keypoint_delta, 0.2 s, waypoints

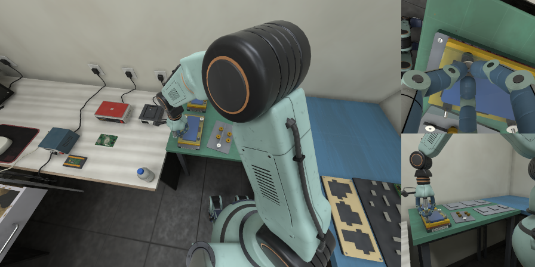R -108 605 341, 0 100 0, 30 0 95, 6, tips 0 -10 147, 10 6 147, -11 6 147. Base. Camera 1503, 0 87 49, 100 0 0

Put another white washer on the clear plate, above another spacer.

R500503500502500506498500494t500504498i494497497m506497497
